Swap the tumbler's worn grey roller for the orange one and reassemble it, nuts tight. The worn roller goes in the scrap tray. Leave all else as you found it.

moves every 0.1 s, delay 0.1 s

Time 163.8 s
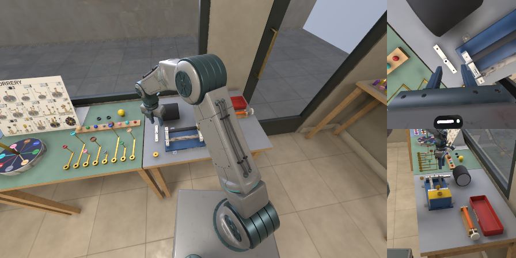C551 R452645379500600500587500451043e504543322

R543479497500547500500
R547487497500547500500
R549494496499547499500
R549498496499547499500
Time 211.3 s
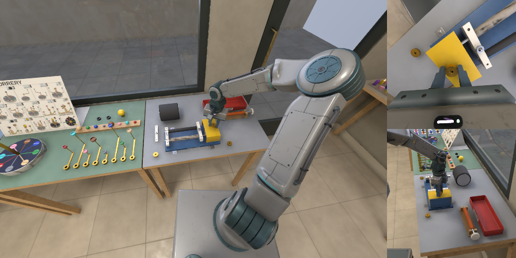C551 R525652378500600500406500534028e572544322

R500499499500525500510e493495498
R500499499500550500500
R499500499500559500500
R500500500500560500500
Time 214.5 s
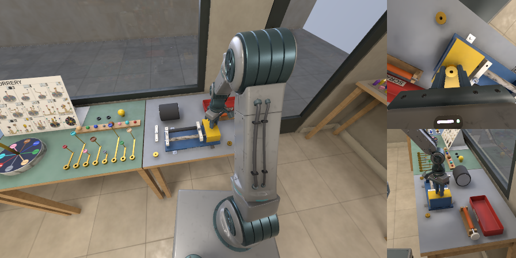C551 R525652378500600500449500414026e529531315

R499500499499441500500
R499500499499440500500
R499500498500440500500
R499500498499441500500e519500502
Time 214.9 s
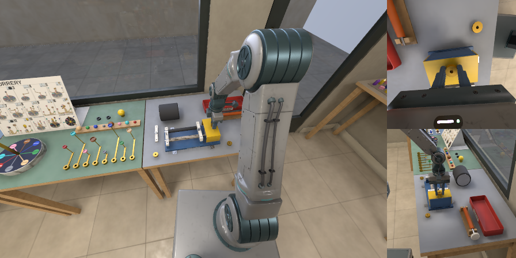C551 R525652378500600500535500406026e535531315

R499500498499441500500
R499500498499441500500
R499500498499440500500
R500500498499440500500
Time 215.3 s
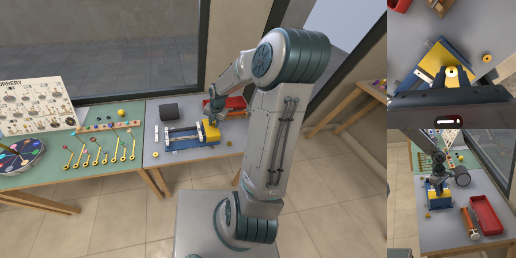C551 R525652378500600501595500469026e543532316

R500500498499441500500
R500500498499441500500
R500500498499441500500
R500500498499441500500
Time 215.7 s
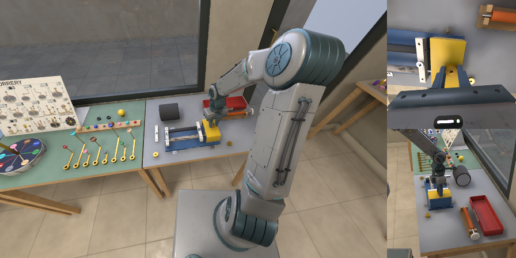C551 R525652378500600501584500555026e550534317

R500500498499440500500e522507504
R500500498499440500500
R500500499499441500500
R500501499499441500500
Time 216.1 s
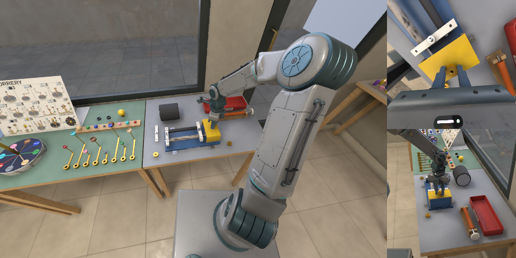C551 R525652378500600501509499600026e559537319

R500501499500441500500e524512505
R500501499500441500500
R500501499499440500500
R500501499500444500500
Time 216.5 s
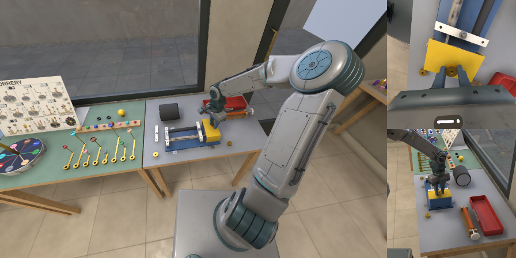C551 R525652378500600500428500570026e569542321

R500501499500466500500
R500501499500488500500
hold
hold
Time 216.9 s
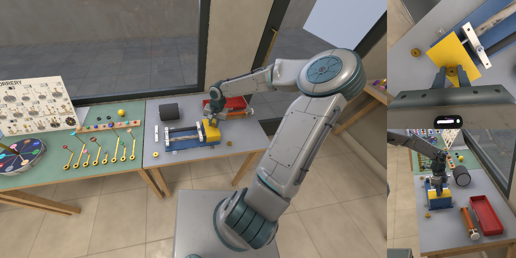C551 R525652378500600500406500534026e573544321

R500501499500525500511
R500501499500550500500
R499500500500560499500e478488497
R500499500500560499500
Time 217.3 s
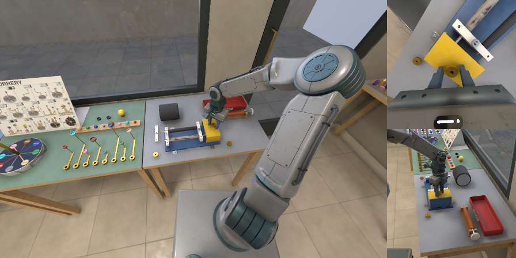C551 R525652378500600500432500573037e566540320

R501500500500559500500
R500500500500559500500
R500500500500559500500
R500499500500559500500
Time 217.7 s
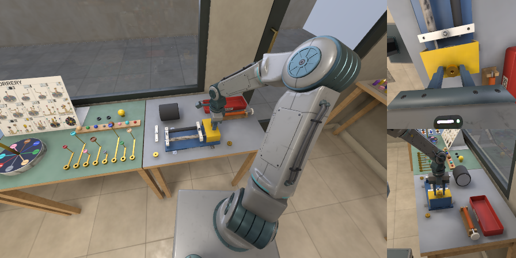C551 R525652378500600500515500599037e556536319

R500499500500559500500
R500500500500559499500
R500500500500559499500
R500500500500559500500
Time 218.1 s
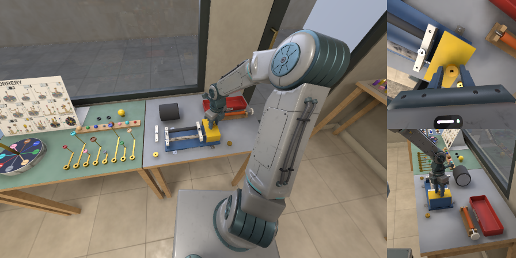C551 R525652377501600500586500550037e547533317

R500500500500559500500e486497498
R500500500500559500500
R500500500500559500500
R500500500500559499500
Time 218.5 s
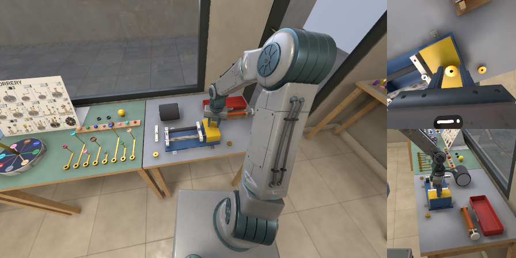C551 R525652377500600500593500464037e540532316

R500500500500559499500
R500500500501559500500
R500500499501559500500
R500499500500559500500
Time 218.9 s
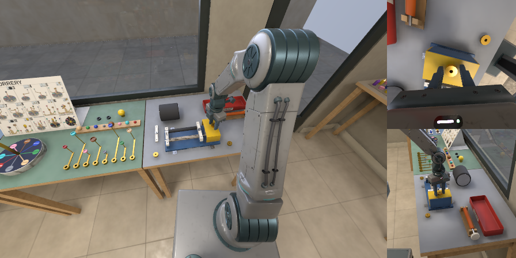C551 R525652378500600500530500405037e533531315

R500499500500559500500e488500499
R500500500500555500500
R500500500500534500500
R500500500500512500500
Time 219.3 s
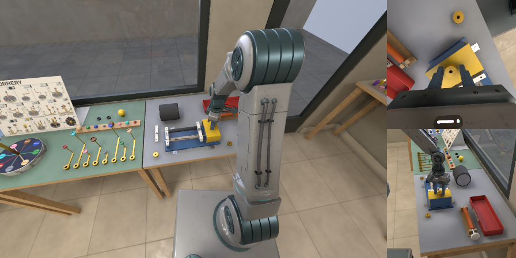C551 R525652378500600500450500413037e528531315

hold
hold
R500500500500474500463
R500500500500450500500
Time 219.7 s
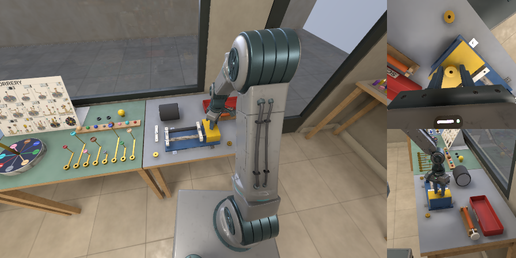C551 R525652377500600500451500413036e529531315

R499500499499442500500
R500500499499441500500
R499500499500440500500
R499500499500440500500
